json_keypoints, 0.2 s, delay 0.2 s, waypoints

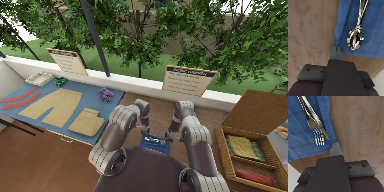R 363 -123 15, 0 -1 -100, 100 -5 0, 0. L 366 108 13, 0 0 -100, -100 4 0, 2. Base. Head 15 48. Camera 19 20 961, 64 17 -74, 26 -97 0
{"right": {"points": [362.5, -121.7, 135.0, 352.9, -122.0, 15.0, 372.9, -123.0, 15.1]}, "left": {"points": [365.6, 108.1, 133.2, 354.8, 108.7, 13.2, 376.5, 107.7, 13.2]}, "base": [0.0, 0.0, 0.000], "head": [0.262, 0.839]}

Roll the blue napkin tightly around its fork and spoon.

{"right": {"points": [381.0, -122.9, 133.9, 370.9, -122.4, 13.8, 391.6, -123.5, 13.9]}, "left": {"points": [364.5, 108.9, 132.1, 355.1, 108.8, 12.0, 375.1, 107.9, 12.2]}, "base": [0.1, 0.6, 0.000]}
